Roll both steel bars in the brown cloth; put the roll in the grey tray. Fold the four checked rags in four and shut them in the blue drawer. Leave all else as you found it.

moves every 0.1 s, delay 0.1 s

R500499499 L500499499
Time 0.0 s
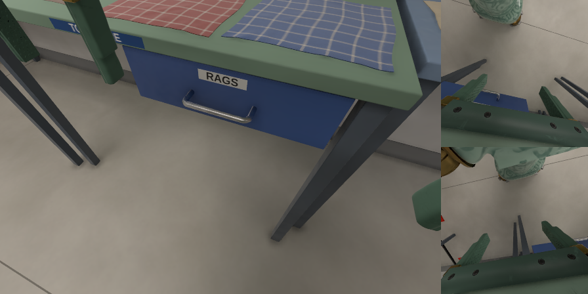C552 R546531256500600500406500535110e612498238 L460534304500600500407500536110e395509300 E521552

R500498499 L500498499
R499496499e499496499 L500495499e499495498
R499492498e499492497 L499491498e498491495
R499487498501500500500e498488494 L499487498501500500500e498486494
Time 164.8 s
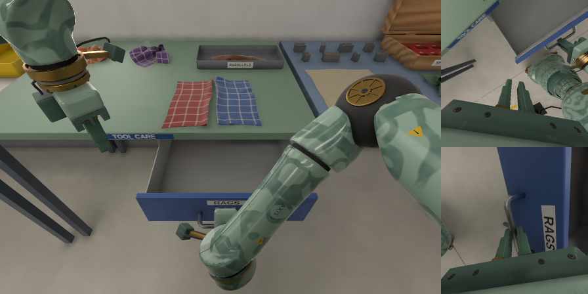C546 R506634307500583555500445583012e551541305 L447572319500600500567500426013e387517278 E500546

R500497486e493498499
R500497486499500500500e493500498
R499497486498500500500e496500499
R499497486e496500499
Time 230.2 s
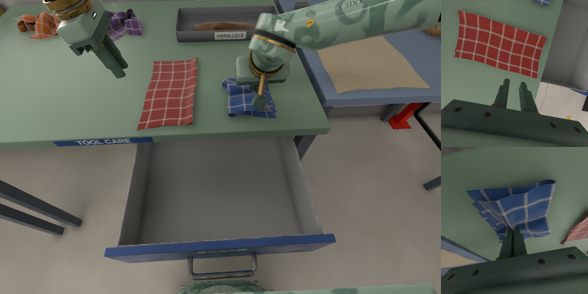C556 R524596362497588547400500493003e582517306 L446578353524597502507500400022e396523289 E497556

hold
hold
hold
R500503499
R500506498499500500500
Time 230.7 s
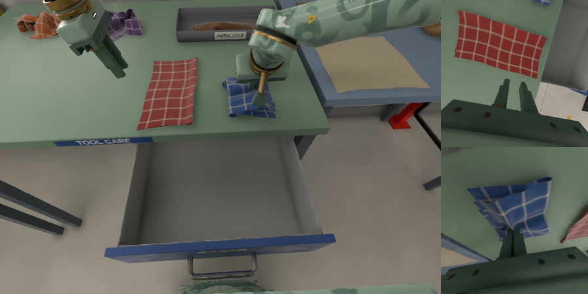C556 R524596363497588547400500493003e582516306 L446578353524597502507500400022e396523289 E497556

R500507499
R500507499
R500507499
R500507498
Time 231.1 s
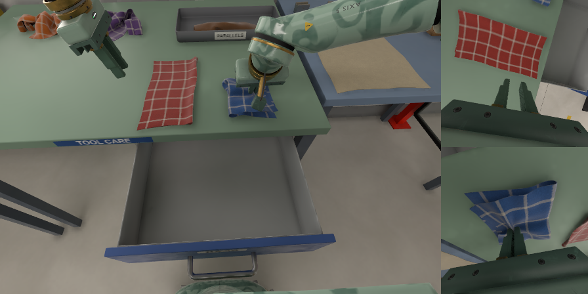C556 R524599362497589546400500493002e582518307 L446578353524597502507500400022e396523289 E497556

hold
R500501499
hold
hold
R499500499500500500540
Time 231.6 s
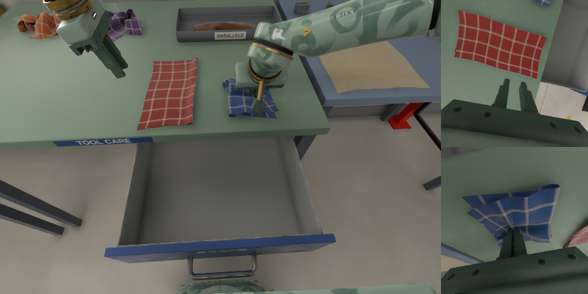C556 R524601362497589546400500494003e582519307 L446578353524597502507500400022e396523289 E497556

R498500498500500500540
R497499498500500500525
R497499498
R497499499
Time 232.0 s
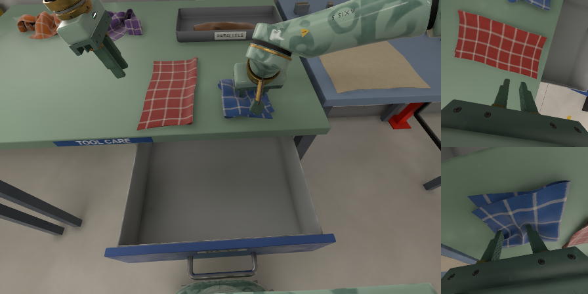C556 R523601362497589546400500494047e581519307 L446578353524597502507500400022e396523289 E497556

R498500499
R499500499
hold
R500499499
hold
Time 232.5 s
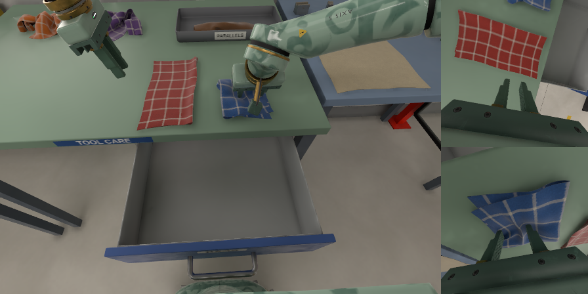C556 R522601361497589546400500493047e580519307 L446578353524597502507500400022e396523289 E497556

R500498499
R500493500
R500487500
R501482502
R502480504500502501500
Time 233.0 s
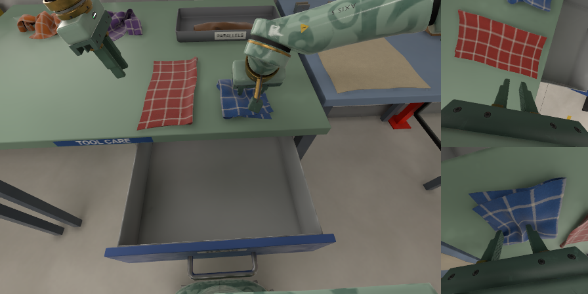C556 R522598361497589546400500494047e581517307 L446578353524597502507500400022e396523289 E497556

R503484505498507501500
R503489505496512501500
R503493505495515501500
R504494506495516502500
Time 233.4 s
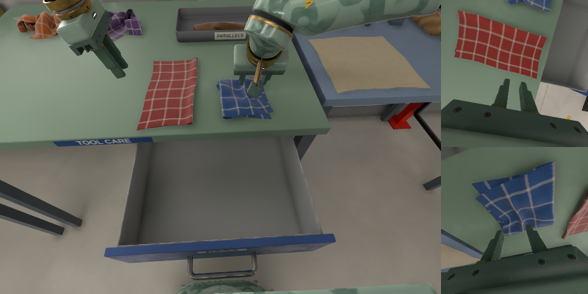C556 R523592364500590544400499503047e580514306 L446578353524597502507500400022e396523289 E497556

R504494507496516502500
R504494508496515502500
R504494508495515501500
R504494508495515501500
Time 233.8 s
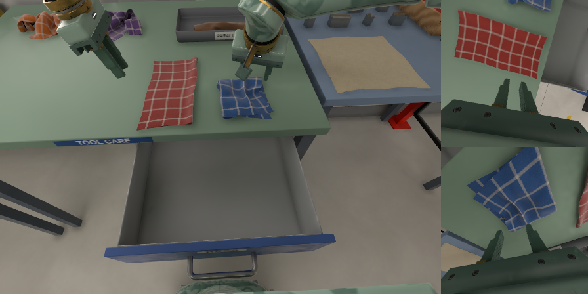C556 R525589367507593536404497526047e575515307 L446578353524597502507500400022e396523289 E497556

R504494507496515502500
R504494507496515502500
R503494507495515501500 L500499499
R503494507495515501500
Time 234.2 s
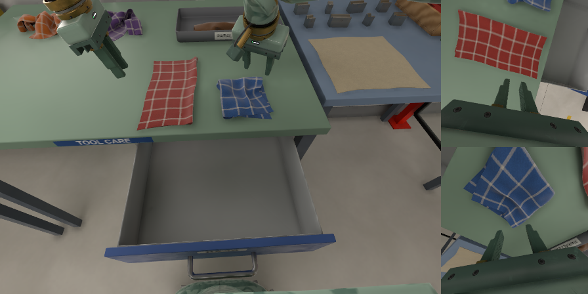C556 R527587370512595527412498547047e570516308 L446578353524597502507500400022e396523289 E497556

R503495506497512501500
R502496504498508501500
hold
R500499500500501500500
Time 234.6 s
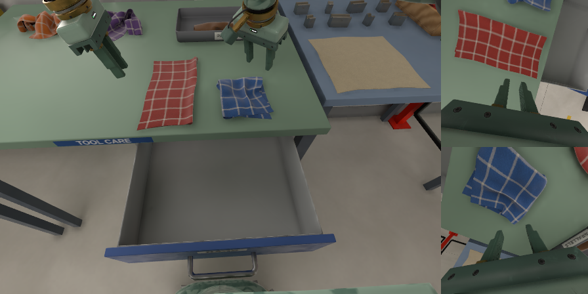C556 R528585373515597519422500562047e565517309 L446578352524597502507500400022e396523289 E497556

hold
hold
R501500499499503502505 L505499502500500499531
R501500500498508504500 L511499504500500498500
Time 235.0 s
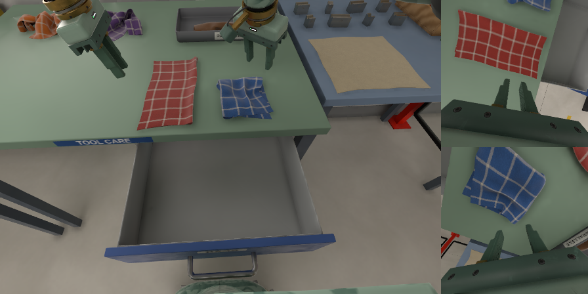C556 R528585373515597518422500563047e564517309 L446578353524597502507500400024e396523289 E497556

R501501500497512506500 L516500506500500497500
R500501500497514508500 L520500508500500496500
R500501500496515509500 L521499509501500496500
R501501500496515509500 L522499509501500496500
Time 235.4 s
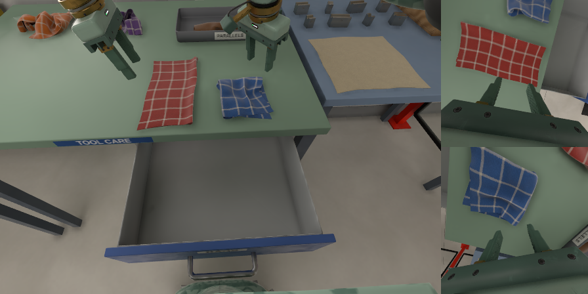C556 R528585374508599512435496576052e565519309 L453578356529596501507499400053e400524291 E497556

R501501500496515508500 L521499509501500496500
R500501500496515508500 L521500509500500496500
R500502500496515508500 L522500508500500496500
R500501500496516509500 L522499509501500496500
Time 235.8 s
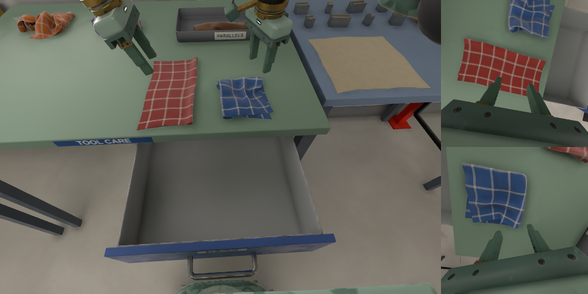C556 R528586374498600505455495589052e566523310 L462578360534594501506499400053e406526295 E497556

R500501500496516509500 L521499509501500496500
R499501501496515509500 L521500508500501496500
R499501501496515508500 L522500508500501496500
R499501500496515508500 L522500508501500496500
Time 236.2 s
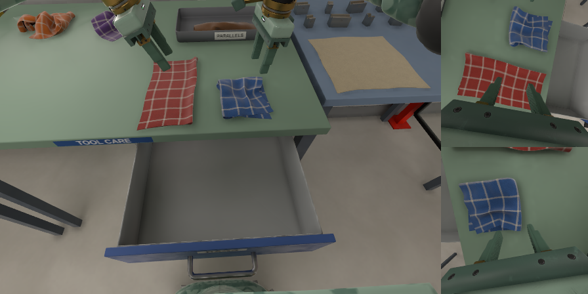C556 R528587375485599500477496597052e568526310 L471578364540592501505499400053e414528299 E497556

R499502500497512507500 L523503508501500495500
R499502501498509505500 L525506508501500495500
R499503501499505503500 L528509508501500495500
R499504500 L530512508501500495500
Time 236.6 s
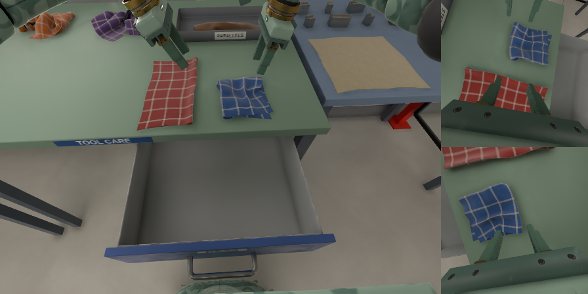C556 R527588375477597499494500600052e570528311 L482580368546589502505499400053e422531302 E497556

R499505500 L531514507501500495500
R498505500500500500500 L531515507501499495500
R498505500 L530515507501499495500
R498505500 L529515506500500496500
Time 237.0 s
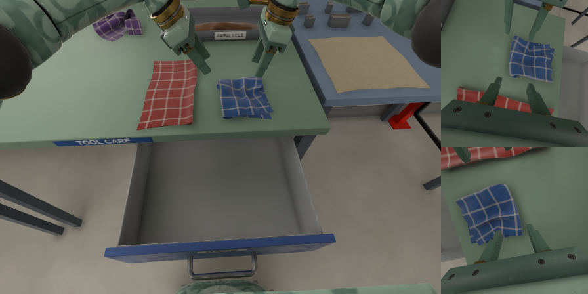C556 R526590375476597499494500600052e570530311 L495586371552585503506500400053e432536304 E497556

R499504499 L524511505500500497500
R499502499 L517507504501500497500
L508503502
L502501500
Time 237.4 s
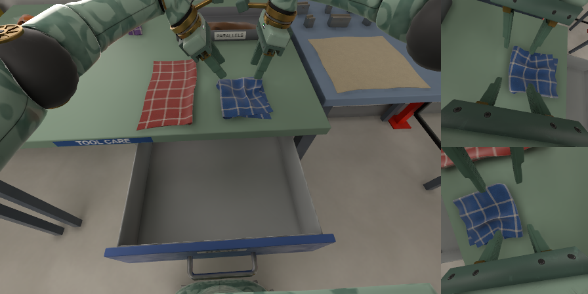C556 R526592375476597499494500600052e569531311 L504591373556583503505499400053e445541304 E497556

hold
hold
R500504500 L500504499
R500509499 L500509498
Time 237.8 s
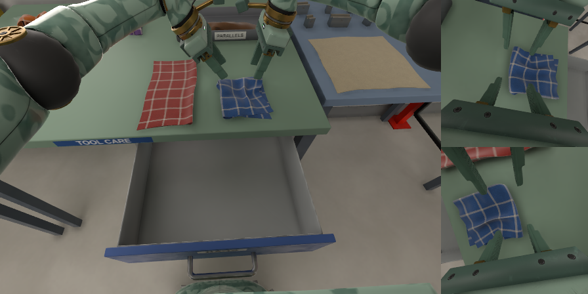C556 R526592375476597499494500600052e569531311 L504591373556583503506500400053e445541304 E497556

R499513499 L500515497
R499515499 L500518497
R499515499 L500517497500499500500
R499512500500500501500 L500514497
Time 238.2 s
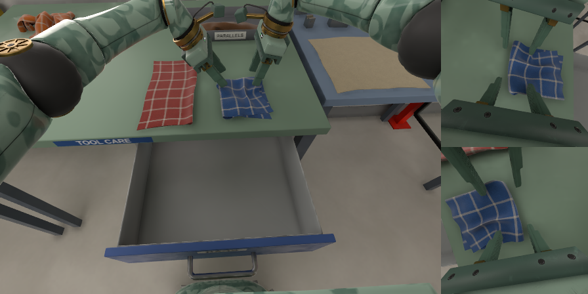C556 R526598375476597499494500600052e569534311 L504598372556583503506500400053e444544304 E497556

R500509499 L500510498
R500507499 L500507499
R500504500 L500504499
R500503500 L500503499
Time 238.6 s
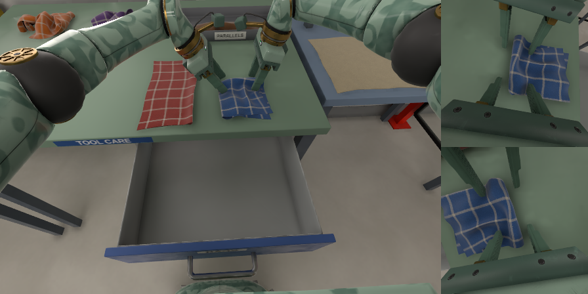C556 R526602375475597499494500600053e568537311 L504602371556583503506500400053e443547304 E497556

hold
hold
hold
L500501500
hold
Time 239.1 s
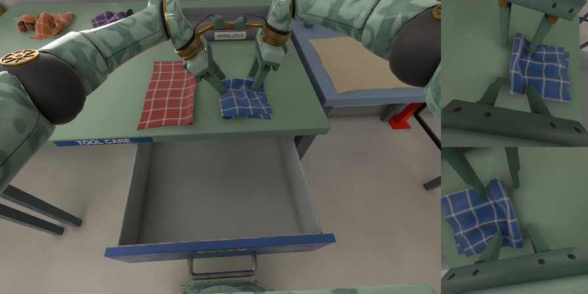C556 R526602376475597498494500600052e568537311 L504603371556583503506500400053e444548304 E497556

L500501500
hold
hold
L500501500
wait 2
R500502496500500499482 L501502496501500501481
R501502492 L501502492
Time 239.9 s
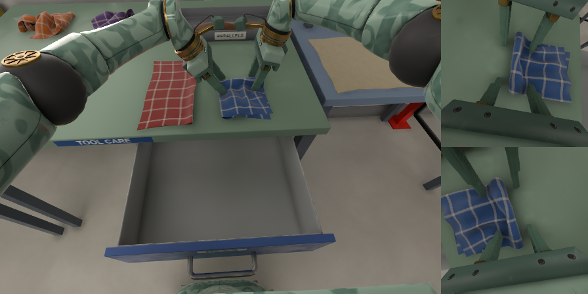C556 R526602376475597498494500600052e568537312 L504603371556583503507500400053e444548304 E497556

R501502493
L500502498
hold
hold
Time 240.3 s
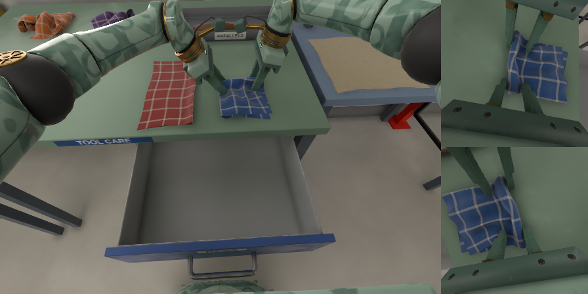C556 R526602373476597498494500600034e571536311 L504603370556583504507500400034e439548304 E497556

hold
hold
R500502496500500500490 L500502496500500500490
R501502493500500501490 L501502493500500500490
R501502495501499500494 L501502494500500500490
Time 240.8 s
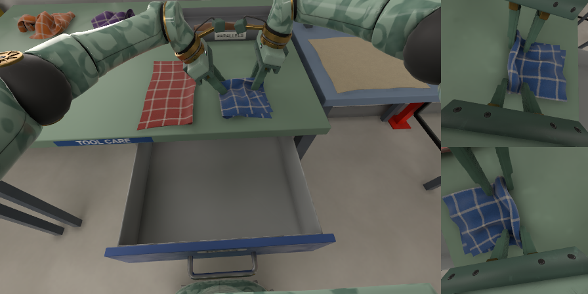C556 R526602372476597498494500600024e572536311 L504603368556583504507500400023e438548304 E497556

hold
R500503499500500500500 L500502499500501501497
hold
L500502500500500500500
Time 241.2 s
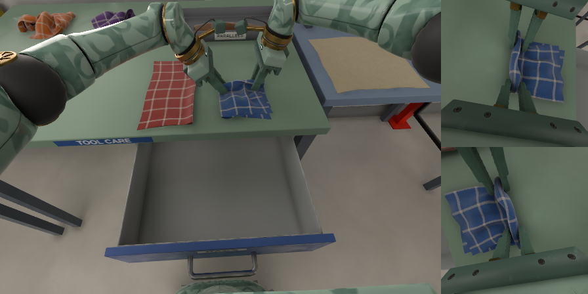C556 R526602372476597499494500600019e574535311 L505603368556583504506501400017e437548304 E497556

hold
hold
hold
R501502500500500500491 L500502500500500501491
R500502500500500500491 L500502500500500501491
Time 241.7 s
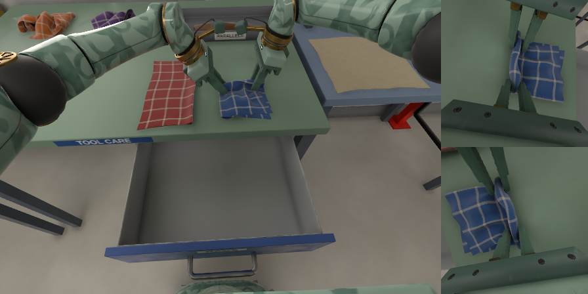C556 R526602372475597499494500600019e574535311 L504603368556583504506500400017e437548304 E497556

R501503500500500500494 L500502500500500500495
R501503499500500500494
L499502500
hold
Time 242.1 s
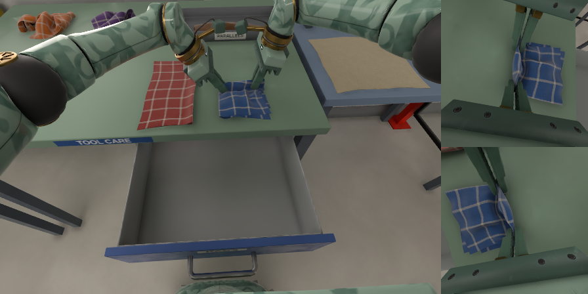C556 R526602371475597499494499600005e574535311 L505603368556582504507500400005e437548304 E497556

L499502500500500501500
R501503500499501499490 L499502500500500501490
hold
R501502500500500500500
hold
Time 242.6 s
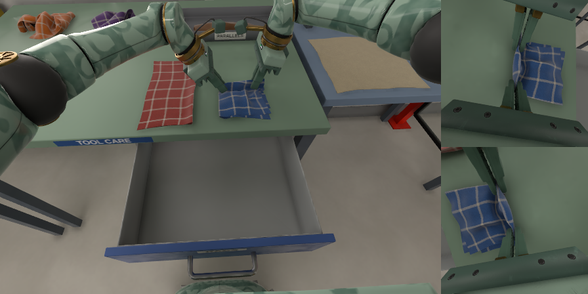C556 R526602372476597498494500600005e573536311 L505603368556583504507500400004e437548304 E497556

hold
hold
R501503499
hold
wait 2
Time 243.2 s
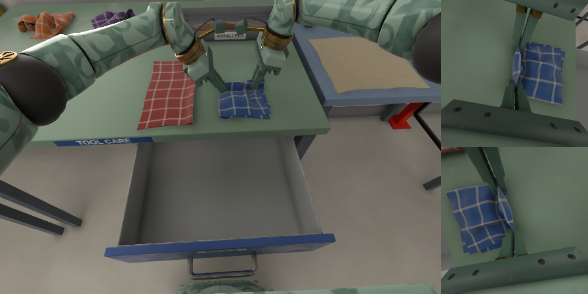C556 R526602372475597499494500600004e574535311 L505603368556583504507500400004e437548304 E497556

hold
R502499499 L499498500
R502495498 L499494499
R502490496500500499500 L500488499
R502485495 L500484499500501501500
R502483494499501499500 L499482498
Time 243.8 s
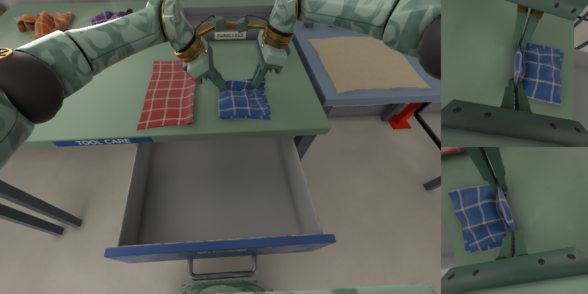C556 R526600370475597499494500600004e575534310 L505601367556583504506500400004e436546304 E497556

R502483493499501499500 L499482496
R501479490 L500478492
R501474486 L500473487
R502470484 L500470484
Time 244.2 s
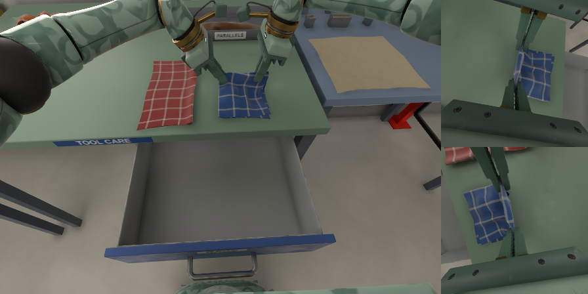C556 R526592367476597498495500600004e579528309 L505593366555583503506500400004e434542304 E497556

R501470483 L500470482
R501472482 L500471481
R501473480e513480491 L500473479
R501474477e513479490 L500474477e484482496
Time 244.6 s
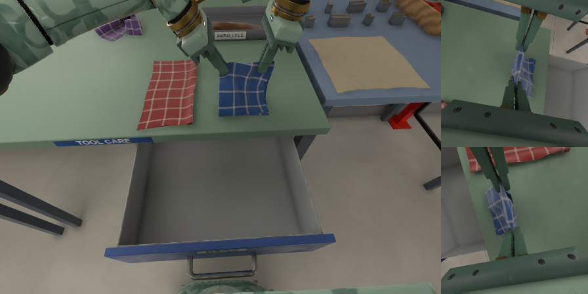C556 R527580361476597499494500600004e585521306 L505581359555583504506501400004e426535303 E497556

R501476475 L500475475
R501479473 L500479472
R501483470 L501483469
R502489465 L501489465
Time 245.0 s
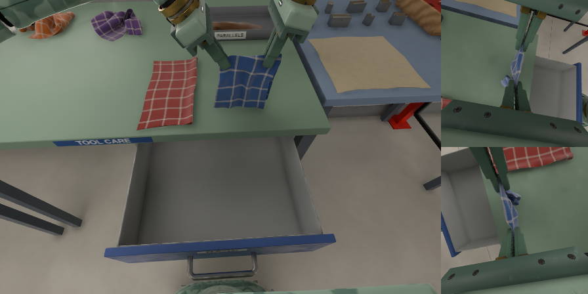C556 R527570350476597499494500600004e591513302 L505571349555583504506501400004e419529301 E497556

R502493462 L501494462
R502497461 L502497460
R502499462 L502498461
R502499469 L501499468
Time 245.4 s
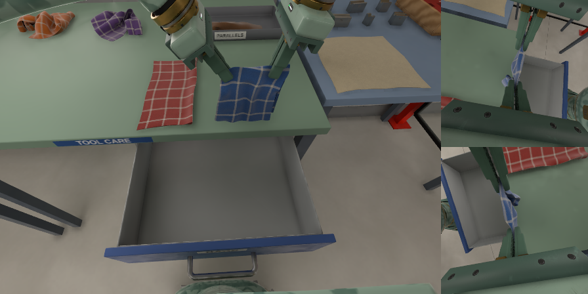C556 R528567335476597499494500600004e600510296 L506568334555583504506501400004e411526298 E497556

R502499478 L501499477
R501500488 L500500488
L500500496
hold
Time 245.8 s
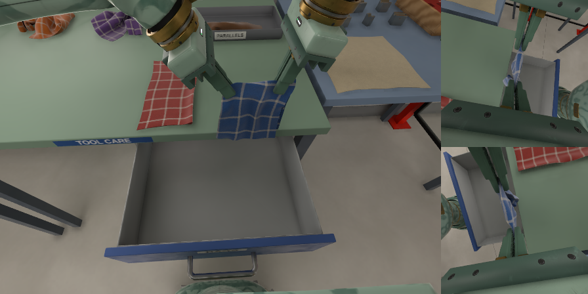C556 R528567326476597498494500600004e604510294 L506567324555583504506501400004e408526296 E497556

hold
hold
hold
hold
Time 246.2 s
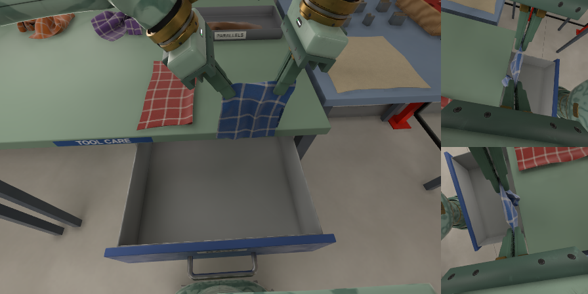C556 R528567325477597498494501600004e604510294 L506567324555583503506500400004e408526296 E497556

hold
hold
hold
B498500500
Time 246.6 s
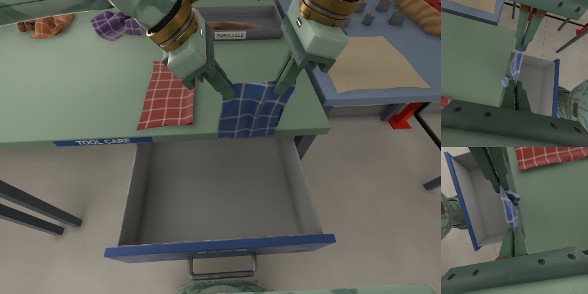C556 R528567325477597498494501600004e604510294 L506567324555583503506500400004e408526296 E497556

B490499500
B477497500
R501498496501500500500 B463496500
B452495500
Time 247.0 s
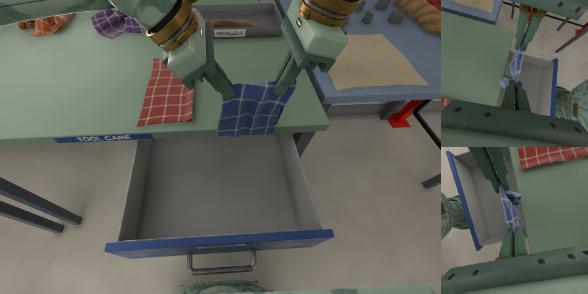C556 R528567325477597497494501600004e604510292 L507568324556583503506500400004e409526295 E497556

B444494500
B440494500
B441494500
B447495500
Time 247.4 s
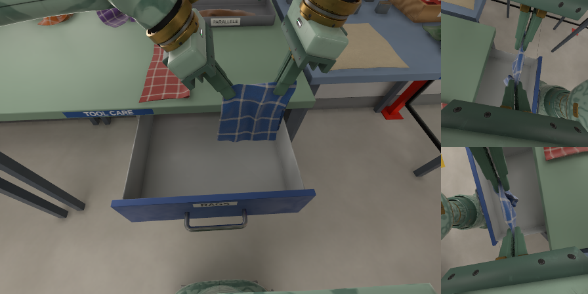C556 R528567325476597498494500600004e604510293 L507568324555583503506500400004e408526296 E497556

B456496500
B468496500
B483498500
hold
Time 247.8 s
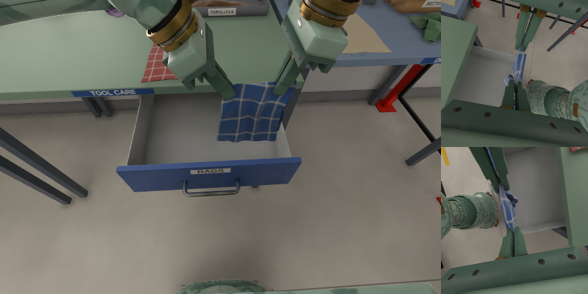C556 R528567325476597499494500600004e604510294 L507567324555583504506500400004e408526297 E497556

hold
hold
hold
hold
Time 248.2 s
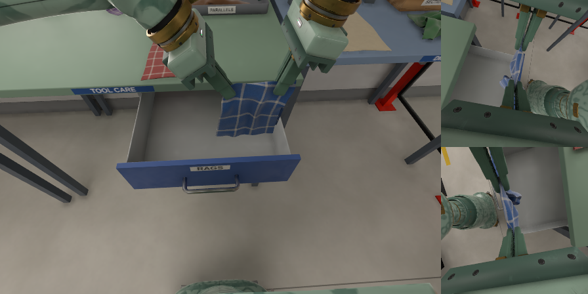C556 R528567325476597498494501600004e604510293 L507568324556583503506500400004e408526296 E497556

hold
hold
hold
R500499499 L500499499
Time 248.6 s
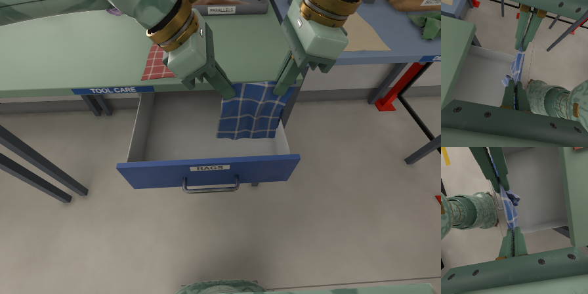C556 R528567325476597498494500600004e604510293 L507568324555583503506500400004e408526296 E497556

R499500497 L499500497
R494501490498500500500 L494501490498500500500
R489503481496500500500 L488503481496500500500
R483505470494500500500 L482505471494500499500
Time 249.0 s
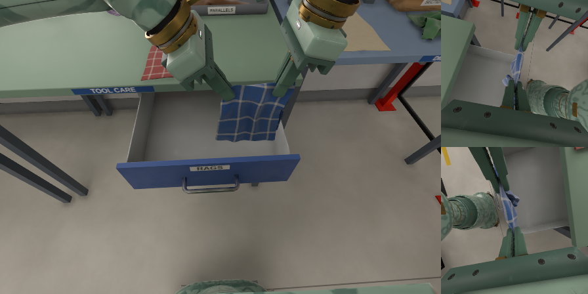C556 R527567324476597497494501600004e604510294 L506568322555583502506499400004e407526296 E497556

R479506464493500500500 L479506464492500499500
R477506461492500500500 L478506461491500500500
R478507461491500500500 L478507462491500500500
R479512463492500500500 L479511464492500500500
